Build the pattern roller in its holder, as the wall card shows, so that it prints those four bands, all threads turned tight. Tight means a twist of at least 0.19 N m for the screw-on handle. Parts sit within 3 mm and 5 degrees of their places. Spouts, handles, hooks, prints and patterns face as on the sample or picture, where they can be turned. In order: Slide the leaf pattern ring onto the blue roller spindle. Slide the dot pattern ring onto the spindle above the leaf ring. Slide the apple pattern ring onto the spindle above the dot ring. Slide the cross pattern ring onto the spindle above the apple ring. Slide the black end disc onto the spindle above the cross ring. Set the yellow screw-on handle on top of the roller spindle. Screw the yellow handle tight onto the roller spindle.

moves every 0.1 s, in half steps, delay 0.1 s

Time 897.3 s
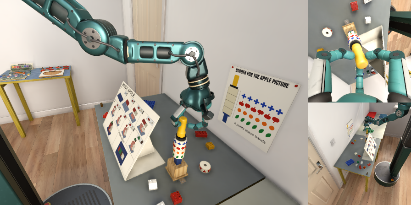C527 R528576362475596511412472540029t500478637i520511636m480512636e462507370

R498500499500552500500t500503500i496498500m504498500
R497500500500578500500t500501500i501500500m499500500
R497500500500600500500t500503497i494496496m506496496
R499502502500608500500t500508494i487493491m513493491
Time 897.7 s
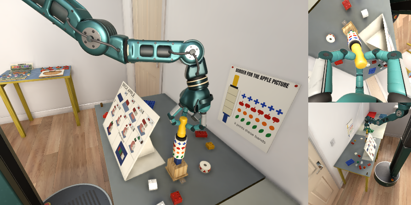C527 R528576362481596520434472570025t500481637i518510637m482511637e462507370

R500500500499610502500t500511492i483490487m517490487
R500498500499610502500
R499498502500610500500
R499498502500610500500
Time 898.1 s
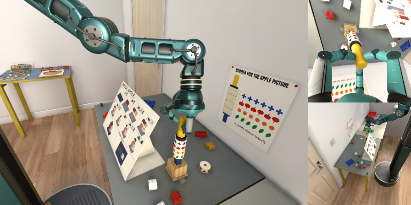C527 R528577362505596527517473595022t500481636i517510636m483510636e464505370

R500498503500610500500
R500498503501608498500
R502498501501610498500
R500498500503610500500
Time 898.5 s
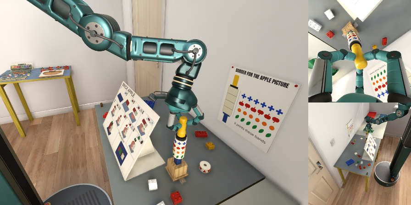C527 R528577362522596516576473560022t500481636i517510636m483510636e465504370

R501498498503610500500
R503498500501610498500
R503498500500608500500
R503498500501608498500
